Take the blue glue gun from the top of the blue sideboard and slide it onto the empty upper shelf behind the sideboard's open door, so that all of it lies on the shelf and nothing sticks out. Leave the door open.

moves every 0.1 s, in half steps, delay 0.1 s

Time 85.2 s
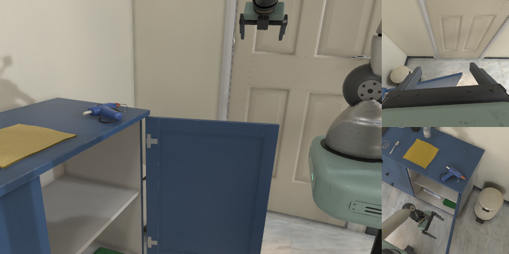C519 R557506493520563575597499476110e620437409

hold
R490506500500498500500
R471514502498494500497
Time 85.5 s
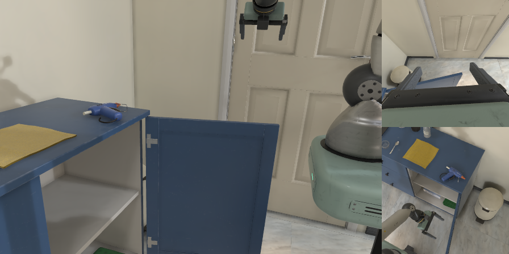C519 R557506493519563575597499476110e620437409

R448522503498488500500
R426532502498482500495
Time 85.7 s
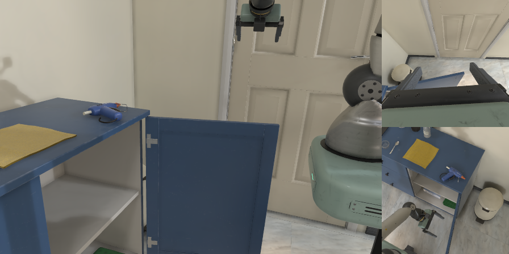C519 R553508494517564575598498479107e618437410

R412540501498478500500
R405544502496478499500
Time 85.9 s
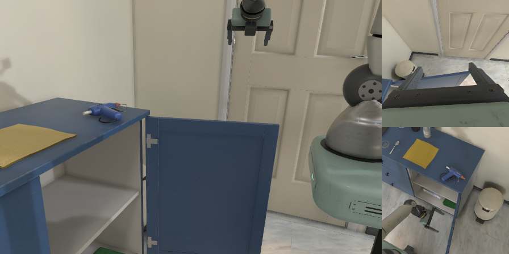C519 R544512494512564576599498486105e613436413

R403544503496478501500
R402544501496476501495
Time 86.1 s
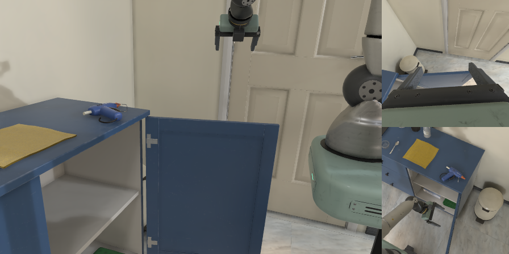C519 R534517494506566575600497494105e606436417

R403544501496476499500
R403544501498476500500
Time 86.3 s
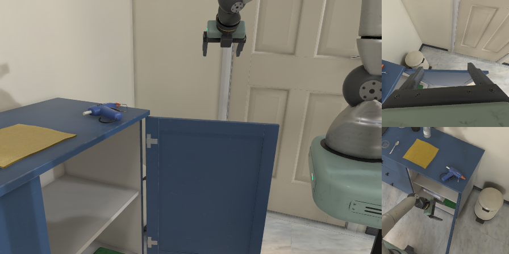C519 R523522494499567575600497504100e598436421

R402544501498476502500
R403544501496476501496
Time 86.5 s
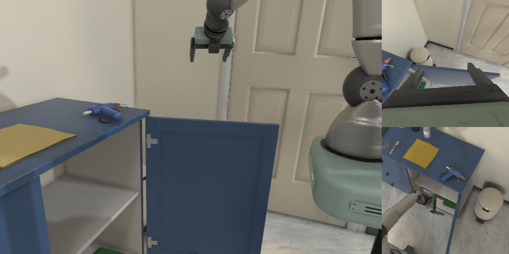C519 R512527494493567574599497512100e590438425

R403544501496476501500
R402544501498476502497
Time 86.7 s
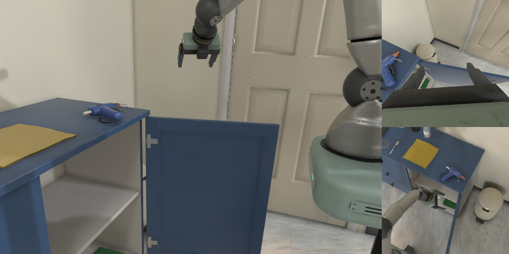C519 R501532494487569571598497521096e582440428

R403542501498476500500
R403544501496476499500
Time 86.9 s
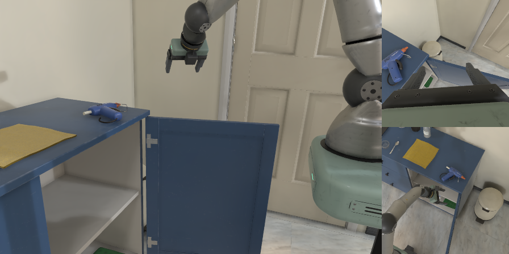C519 R490536494480569569595497530093e575443432

R402542501496476501500
R402542501496476501496
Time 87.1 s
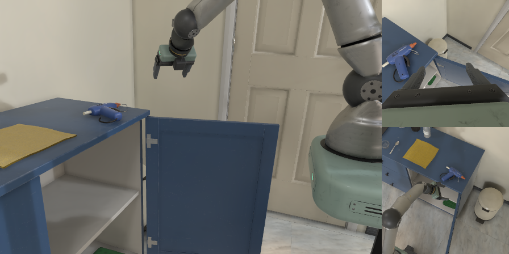C519 R480541494475571566592497538093e567447435

R404544499498476502500
R404542499498476502497
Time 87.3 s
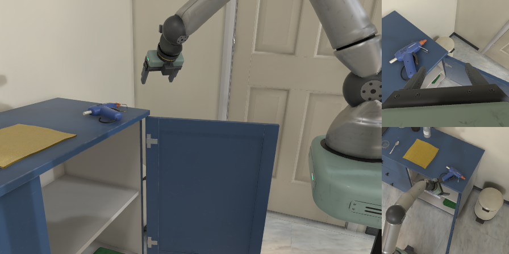C519 R469546494469572563589498546089e560451438

R402542499496476499500
R403542501496476499500
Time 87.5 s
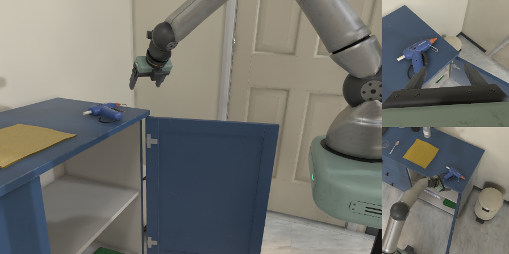C519 R458551493464573559584498554086e554456441

R407540502498478502500
R414538501498480502500
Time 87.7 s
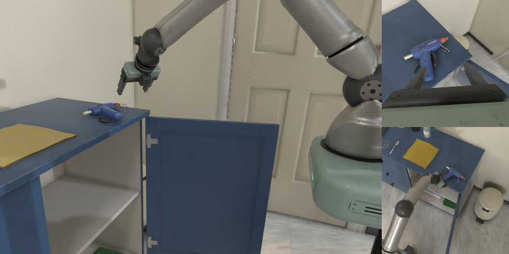C519 R447556493459574554579499561086e547462445

R430530501498482502500
R451520501498486502497
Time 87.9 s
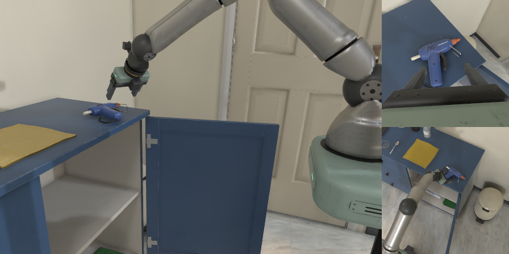C519 R438560493456574550575499566086e542469448

R471510500
hold
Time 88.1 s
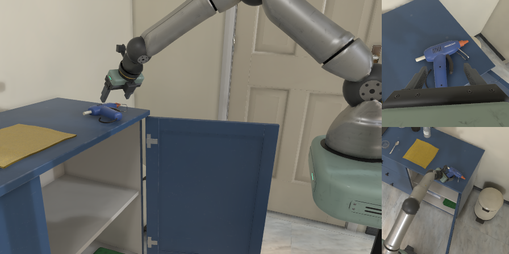C519 R434562493454575548572500570083e539473450

hold
R500498502
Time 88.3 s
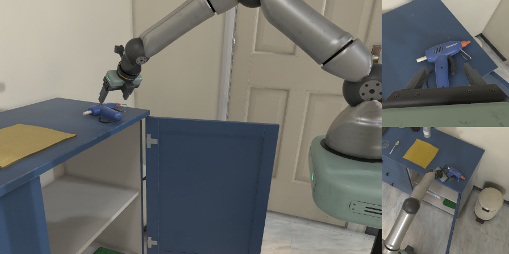C519 R433562493453574548572500570083e538475451

hold
hold
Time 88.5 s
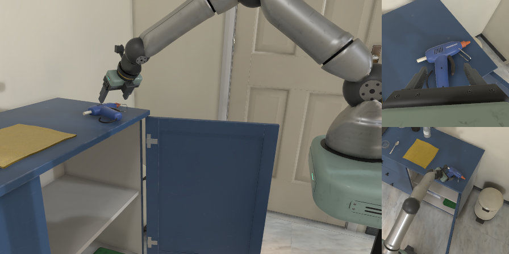C519 R433562493453574548572500570083e538475451

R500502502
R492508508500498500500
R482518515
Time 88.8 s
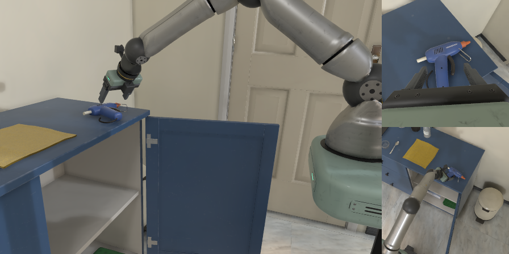C519 R433563493453574548572500570083e538475451

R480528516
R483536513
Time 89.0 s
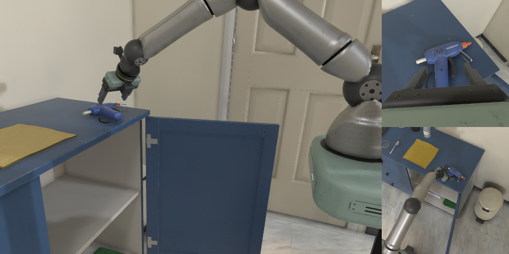C519 R431564495453574547571500570083e537477452

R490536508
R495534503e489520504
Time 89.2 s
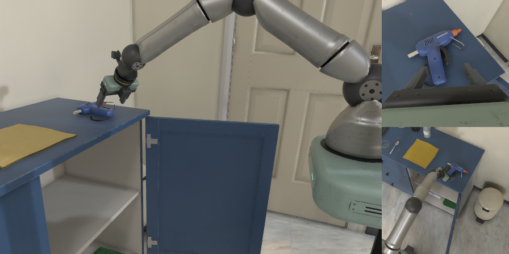C519 R429568496453574547571500570083e535481453

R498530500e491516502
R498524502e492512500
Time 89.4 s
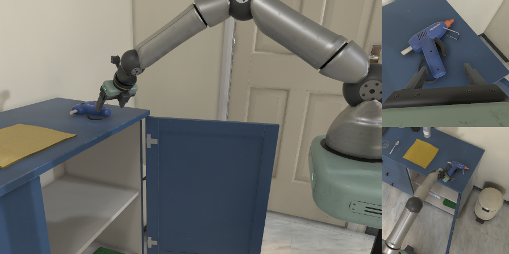C519 R429572496453574547571500570083e533483453

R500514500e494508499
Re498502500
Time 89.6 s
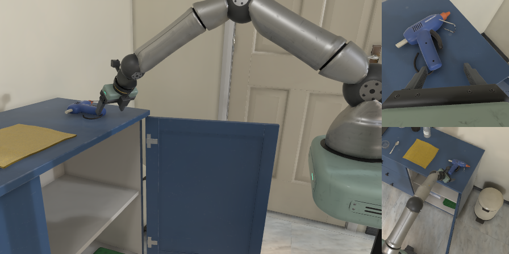C519 R428575497453574547571500570083e532485453

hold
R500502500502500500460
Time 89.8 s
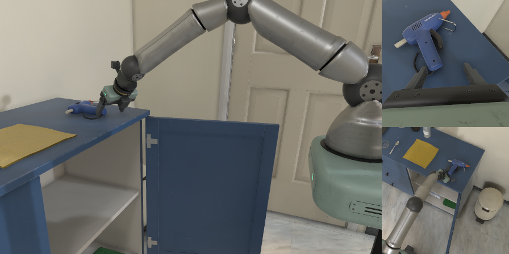C519 R429575496453574547571500570083e532485453

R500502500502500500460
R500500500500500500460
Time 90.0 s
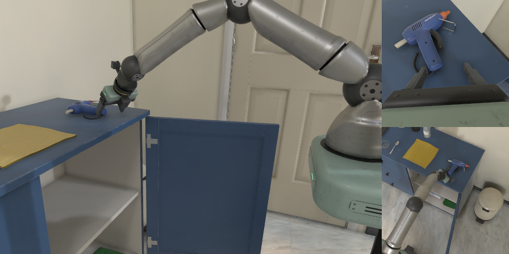C519 R428575496452574548571500570078e532485453

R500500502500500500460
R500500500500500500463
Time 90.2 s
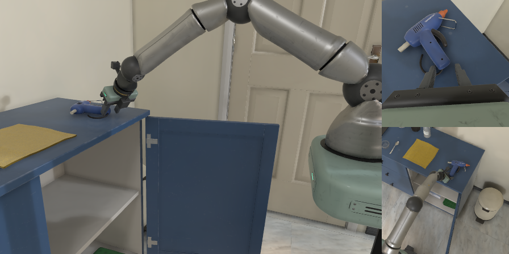C519 R428576496452574548571500570037e532485453

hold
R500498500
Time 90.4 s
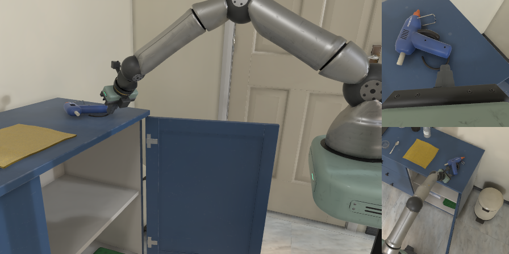C519 R428576496452574548571500570000e532485453

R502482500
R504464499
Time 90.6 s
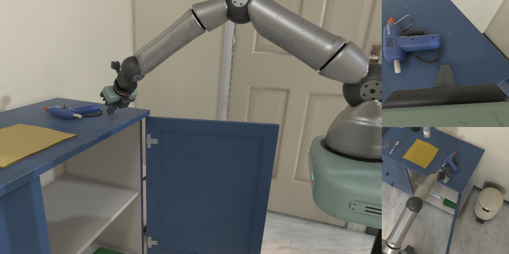C519 R428575496452574548571500570000e532485453

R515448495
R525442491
